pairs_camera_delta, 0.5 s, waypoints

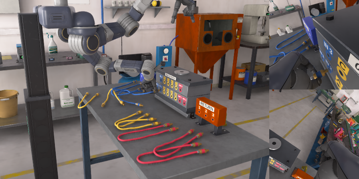R 237 -334 1277, 0 95 30, 92 -12 38, 72, tips 15 -12 123, 15 106 124, 6 43 74, -10 40 66, -21 39 60. L 127 6 1666, 39 82 42, 37 28 -89, 3, tips 19 -35 124, 15 -61 126, 6 -45 63, -10 -43 56, -22 -42 51. Base. Camera 1445, 0 -95 -31

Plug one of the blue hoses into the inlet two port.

R: position x=+0 y=+0 z=+0 rotation rx=-0.1 ry=+0.0 rz=+0.0 grip=-1 thumb thumb_x=+0 thumb_y=+0 thumb_z=+0 index index_x=+0 index_y=+0 index_z=+0 middle middle_x=+0 middle_y=+0 middle_z=+0 ring ring_x=+0 ring_y=+0 ring_z=+0 little little_x=+0 little_y=+0 little_z=+0 | L: position x=+0 y=+0 z=+0 rotation rx=+0.0 ry=+0.0 rz=+0.1 grip=-3 thumb thumb_x=-1 thumb_y=-10 thumb_z=-3 index index_x=+2 index_y=+12 index_z=-4 middle middle_x=+0 middle_y=+1 middle_z=+1 ring ring_x=+0 ring_y=+0 ring_z=+0 little little_x=+1 little_y=+1 little_z=+1 | base forward=+0 left=+0 turn_left=+0.0
